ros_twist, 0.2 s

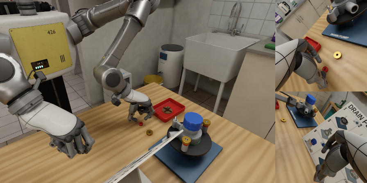R 601 -178 132, 0 0 -100, 90 43 0, 23, tips 15 24 122, 17 78 124, 7 47 80, -11 44 71. L 587 111 26, 0 0 -100, -55 -84 0, 15, tips 16 -29 122, 18 -72 123, 7 -47 80, -11 -44 71. Base. Camera 899 -278 477, -55 65 -53, 76 65 0

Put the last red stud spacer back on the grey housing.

right_twist: {linear: {x: 0.000, y: 0.000, z: 0.000}, angular: {x: 0.00, y: 0.00, z: 0.00}}
right_gripper: {position: 0.022}
right_thumb: {thumb_x: 0.000, thumb_y: 0.000, thumb_z: 0.000}
right_index: {index_x: 0.000, index_y: 0.000, index_z: 0.000}
right_middle: {middle_x: 0.000, middle_y: 0.000, middle_z: 0.000}
right_ring: {ring_x: 0.000, ring_y: 0.000, ring_z: 0.000}
left_twist: {linear: {x: -0.006, y: 0.004, z: -0.049}, angular: {x: 0.00, y: 0.00, z: 0.00}}
left_gripper: {position: 0.014}
left_thumb: {thumb_x: 0.001, thumb_y: -0.010, thumb_z: 0.000}
left_index: {index_x: 0.000, index_y: 0.005, index_z: 0.000}
left_middle: {middle_x: 0.000, middle_y: 0.000, middle_z: 0.000}
left_ring: {ring_x: 0.000, ring_y: 0.000, ring_z: 0.000}
cmd_vel: {linear: {x: 0.000, y: 0.000}, angular: {z: 0.00}}
